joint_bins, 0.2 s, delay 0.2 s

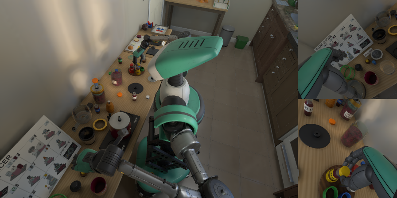R joints 79 117 -93 92 136 -61 -82, 273 -581 118, -1 0 -100, 77 64 -1, 22, tips 15 28 124, 23 66 125, 6 65 125, -10 42 56, -22 42 51. L joints 78 115 -46 123 116 -71 -5, 345 391 355, 0 0 -100, -94 34 0, 96, tips 15 12 123, 21 -106 124, 4 -106 125, -13 -107 122, -28 -104 102. Torso joints 265. Base. Camera 165 606 996, 0 -66 -75, -100 -6 6

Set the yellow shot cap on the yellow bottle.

128 126 127 129 128 131 129 20 128 128 128 128 128 128 128 128 128 128 128 128 128 128 128 128 128 128 128 128 128 128 255 128 128 128 128 128 128 128 128 128 128 128 128 128 128 128 128 128 128 128
